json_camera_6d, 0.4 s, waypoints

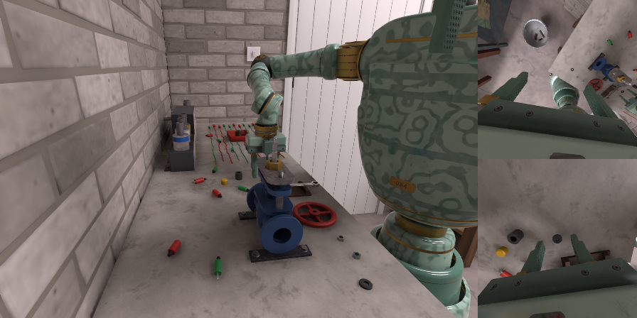R 78 43 763, 0 94 35, 99 -5 15, 51. L 198 -82 156, 0 94 35, -48 -31 82, 110. Base. Camera 334, 0 -94 -35
{"right": {"position": [0.078, 0.043, 0.763], "rotation": [-0.157, -0.345, 0.925, 0.988, -0.055, 0.147], "gripper": 0.051}, "left": {"position": [0.198, -0.082, 0.156], "rotation": [-0.875, 0.172, -0.453, -0.484, -0.306, 0.820], "gripper": 0.110}, "base": [0.000, 0.000, 0.000]}

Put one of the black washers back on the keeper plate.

{"right": {"position": [0.078, 0.056, 0.767], "rotation": [-0.157, -0.345, 0.925, 0.988, -0.055, 0.147], "gripper": 0.032}, "left": {"position": [0.198, -0.081, 0.155], "rotation": [-0.875, 0.171, -0.453, -0.484, -0.306, 0.820], "gripper": 0.110}, "base": [0.000, 0.000, 0.000]}
